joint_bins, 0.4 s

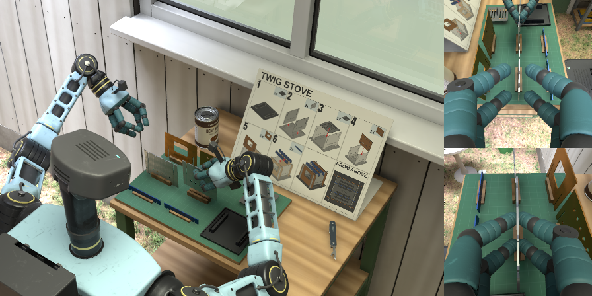R joints 58 11 -43 75 -99 75 -136, 560 75 107, 6 78 -62, 100 -4 4, 0, tips 19 -6 130, 19 5 131, -19 6 131, -19 -6 131. L joints 64 43 -24 59 -79 108 -164, 559 291 178, 3 -79 -61, -100 -1 -5, 15, tips 19 16 131, 19 -15 131, -19 -15 131, -19 15 131. Torso joints 581. Base. Camera -581 -732 1415, 63 41 -65, 56 -83 2

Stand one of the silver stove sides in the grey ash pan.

102 166 128 207 74 110 229 0 128 128 128 128 128 128 128 128 128 128 128 128 128 128 128 127 128 128 128 35 128 128 128 128 128 128 128 128 128 128 128 128 128 128 128 128
